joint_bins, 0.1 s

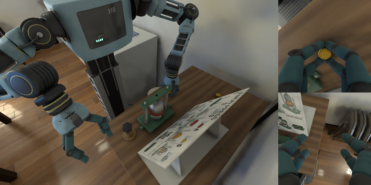R joints 11 76 -10 136 -116 77 -53, 444 -277 260, 49 10 -86, 20 -98 0, 69, tips 19 -43 131, 19 42 131, -19 43 131, -19 -42 131. L joints 56 60 -95 120 -124 69 122, 333 211 26, 0 -1 -100, 58 82 -1, 1, tips 19 8 131, 19 -9 131, -19 -9 131, -19 9 131. Torso joints 771. Base. Camera 655 -251 620, -56 40 -73, 64 76 -7

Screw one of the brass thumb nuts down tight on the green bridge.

128 128 128 128 128 128 128 158 128 128 128 128 128 128 128 128 128 128 128 128 128 128 128 128 128 128 128 1 128 127 127 128 131 126 128 131 126 128 126 126 128 128 128 128
